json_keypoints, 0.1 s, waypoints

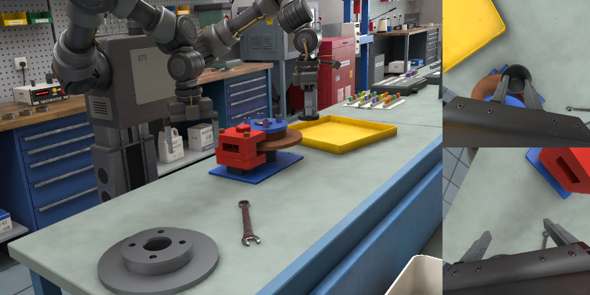R 419 -161 141, 0 -1 -100, 59 80 0, 110. L 544 217 168, -1 0 -100, 55 -84 0, 31. Base. Camera 1211 -939 459, -64 71 -29, 76 65 -7
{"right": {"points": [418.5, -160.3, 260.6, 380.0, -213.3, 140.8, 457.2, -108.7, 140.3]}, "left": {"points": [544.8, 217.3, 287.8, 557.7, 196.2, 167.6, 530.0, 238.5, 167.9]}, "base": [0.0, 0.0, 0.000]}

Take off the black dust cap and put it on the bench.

{"right": {"points": [419.3, -160.1, 260.1, 381.0, -213.1, 140.3, 457.7, -108.1, 140.0]}, "left": {"points": [560.3, 226.9, 261.8, 567.8, 207.3, 141.8, 552.2, 246.1, 141.7]}, "base": [-0.1, 0.0, -0.001]}
